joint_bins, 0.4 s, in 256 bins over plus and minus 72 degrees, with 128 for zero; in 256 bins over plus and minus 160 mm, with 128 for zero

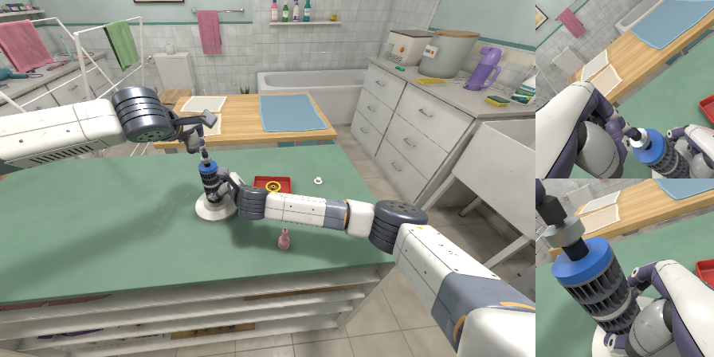R joints 61 17 -82 93 8 -52 134, 617 123 909, 27 78 -57, 94 -33 0, 49, tips 16 13 124, 24 77 125, 6 77 125, -10 43 56, -22 42 51. L joints 103 45 -95 110 57 -65 70, 608 130 1069, 21 -8 -98, -97 10 -21, 0, tips 21 -44 80, 17 -50 125, 6 -43 74, -10 -40 67, -22 -39 59. Torso joints 670. Base. Camera 129 -8 1389, 74 -7 -67, -9 -100 0

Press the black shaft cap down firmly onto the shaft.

128 128 128 128 128 128 128 90 128 128 128 128 128 128 128 128 128 128 128 128 128 128 128 128 128 128 129 128 128 128 0 128 128 128 128 128 127 128 128 128 128 128 128 128 128 128 128 128 128 128
